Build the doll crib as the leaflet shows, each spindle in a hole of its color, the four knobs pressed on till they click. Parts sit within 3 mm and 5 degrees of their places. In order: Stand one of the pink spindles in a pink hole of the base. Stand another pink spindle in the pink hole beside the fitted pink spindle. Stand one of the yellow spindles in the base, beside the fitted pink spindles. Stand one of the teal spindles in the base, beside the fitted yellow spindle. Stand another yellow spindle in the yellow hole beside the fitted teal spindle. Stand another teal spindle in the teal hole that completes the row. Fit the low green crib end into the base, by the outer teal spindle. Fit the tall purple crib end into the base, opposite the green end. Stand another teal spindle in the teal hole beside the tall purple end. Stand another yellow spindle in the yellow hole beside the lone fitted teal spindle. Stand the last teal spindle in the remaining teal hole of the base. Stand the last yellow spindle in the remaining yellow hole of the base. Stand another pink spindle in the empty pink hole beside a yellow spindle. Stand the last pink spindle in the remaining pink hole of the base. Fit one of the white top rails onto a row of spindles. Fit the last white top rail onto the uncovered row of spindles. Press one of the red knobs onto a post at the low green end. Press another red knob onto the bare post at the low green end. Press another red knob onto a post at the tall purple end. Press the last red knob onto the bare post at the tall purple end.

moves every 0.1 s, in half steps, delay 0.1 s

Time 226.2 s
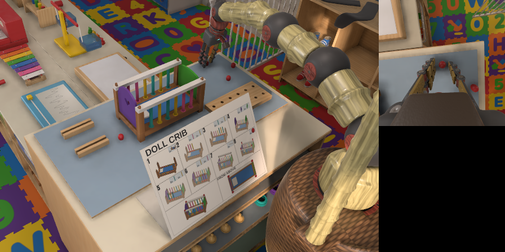C545 R533753612487597518582500558038e579649507

R502498495
hold
R502498495500500500462
hold
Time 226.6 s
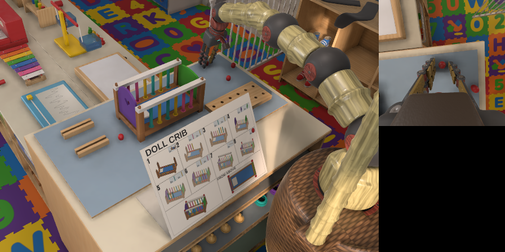C545 R533754612487597518582500558038e579650507

hold
hold
hold
hold
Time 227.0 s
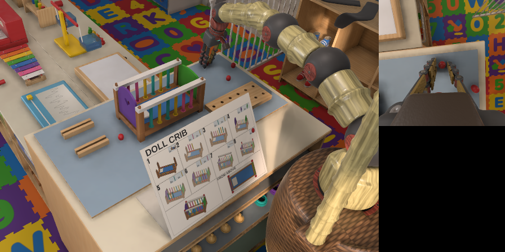C545 R533754612487597518582500558027e579650507

hold
hold
hold
hold
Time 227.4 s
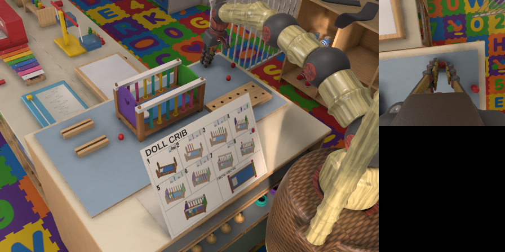C545 R533754612487597518582500558019e579650507

R500494496
R500484496
R500472494
R498458488
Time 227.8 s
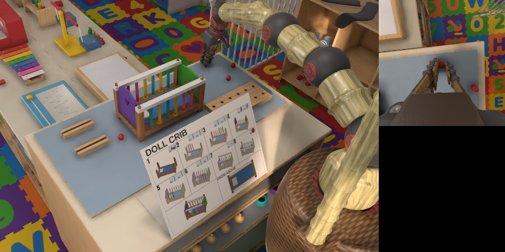C545 R533753612487597518582500558019e579649507

R491450480
R479442461
R467436444
R459428434
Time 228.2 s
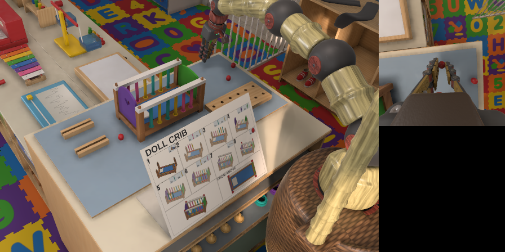C545 R529742607486597519582500558019e578638504

R457424430
R455420431
R459420434
R459422434
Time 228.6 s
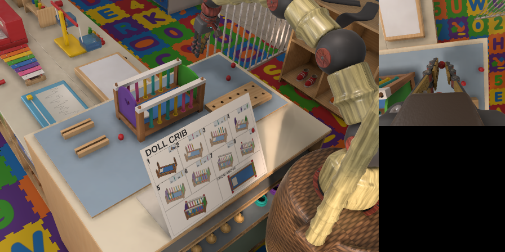C545 R520726592487597519582500558019e574618494

R458422432
R457422430
R457428429
R457438429
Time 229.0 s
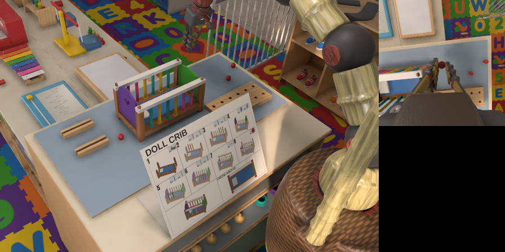C545 R511710577487597519582500558019e572602483

R458450432
R464472443
R473494455
R486510473
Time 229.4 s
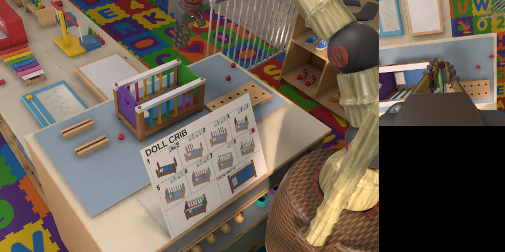C545 R502702564487597519582500558019e569593473

R495512491
R501508497
hold
hold
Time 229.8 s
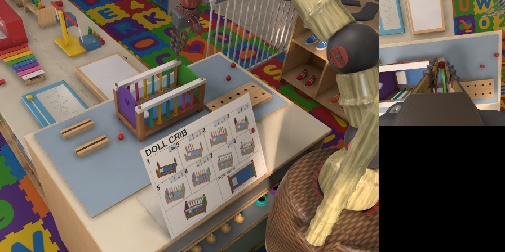C545 R500705562487597518582500558019e568594472

hold
hold
hold
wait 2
R503502501
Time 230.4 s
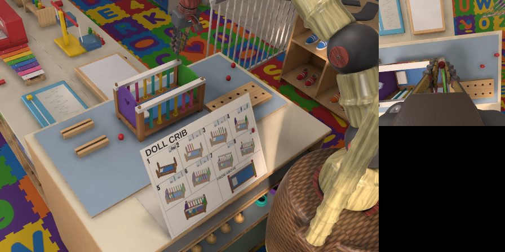C545 R500705562487597518582500558019e568593472

R503510501
R503522501
R502526499
R502524499
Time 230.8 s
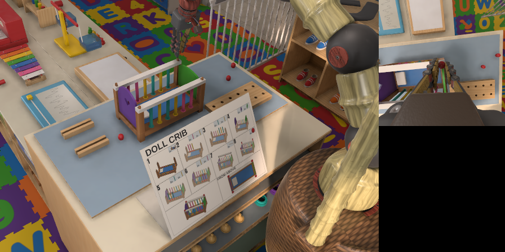C545 R500708562487597518582500558019e567595473

R502516499
R504512499
R504508499
R504504499
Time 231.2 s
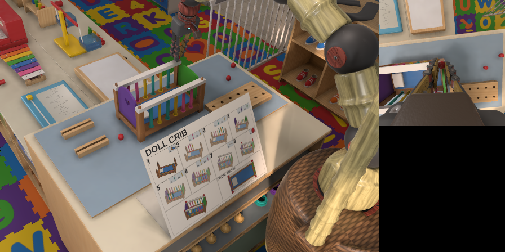C545 R500712562487597518582500558019e566597474

hold
hold
hold
R504500499
R504506499
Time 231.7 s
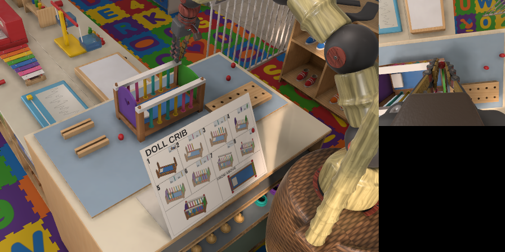C545 R500713562487597518582500558019e566597474

R503512497
R505518496
R505522496
R505524496
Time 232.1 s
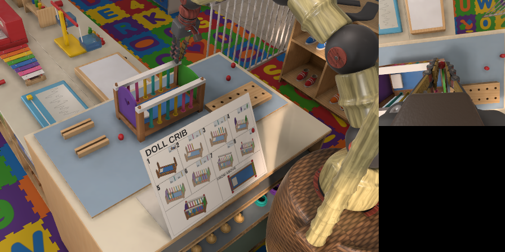C545 R500714562486597519582500558019e566598474

R507526495
hold
hold
hold
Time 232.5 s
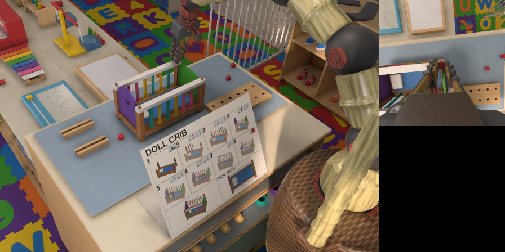C545 R500715562486597519582500558019e566598474

R505516496
R505510496
R503504497
R504500499499500498511
R504498499
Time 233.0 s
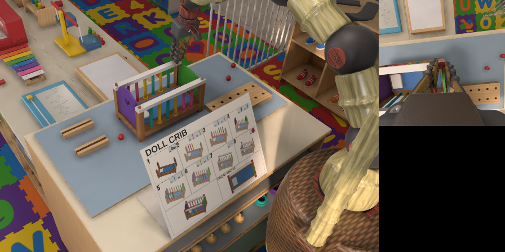C545 R500715562486597519582500558019e566598474

hold
hold
hold
hold
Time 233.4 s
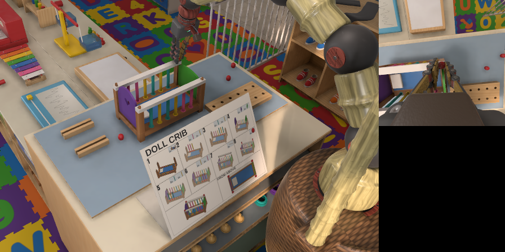C545 R500715562487597518582500558021e566598474

hold
hold
R503496497
R504486499
